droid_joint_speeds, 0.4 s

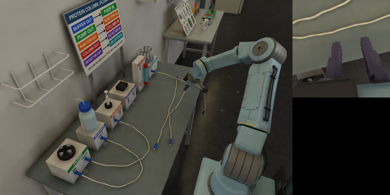R joints 96 48 50 104 -50 32 -33, 370 -473 87, 39 -13 -91, -6 -99 11, 27. Torso joints 527. Base. Camera 192 491 821, 31 -70 -64, -92 -39 -2

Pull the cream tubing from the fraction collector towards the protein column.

[0.25, 0.37, 0.13, -0.62, -0.05, 0.45, -0.71, 0.62, 0.000, 0.000, 0.000, 0.000]
